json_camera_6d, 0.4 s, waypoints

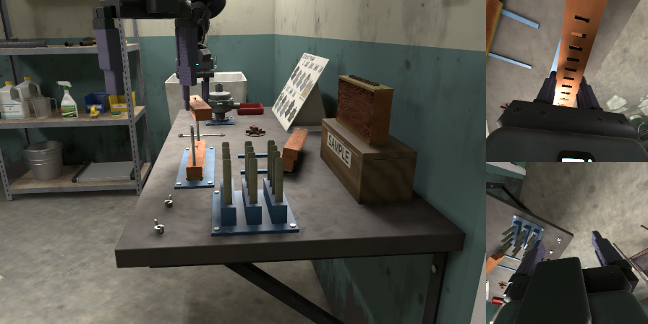R -113 -104 488, 2 94 33, -73 24 -64, 94. L -125 -154 1041, 2 95 30, -97 9 -22, 39. Base. Camera 374, -2 -95 -33
{"right": {"position": [-0.113, -0.104, 0.488], "rotation": [0.683, 0.227, -0.694, -0.730, 0.235, -0.642], "gripper": 0.094}, "left": {"position": [-0.125, -0.154, 1.041], "rotation": [0.238, 0.291, -0.927, -0.971, 0.087, -0.222], "gripper": 0.039}, "base": [0.000, 0.000, 0.000]}

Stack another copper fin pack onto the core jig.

{"right": {"position": [-0.113, -0.103, 0.488], "rotation": [0.683, 0.227, -0.694, -0.730, 0.235, -0.642], "gripper": 0.094}, "left": {"position": [-0.134, -0.159, 1.058], "rotation": [0.066, 0.323, -0.944, -0.998, 0.043, -0.056], "gripper": 0.029}, "base": [0.000, 0.000, 0.000]}
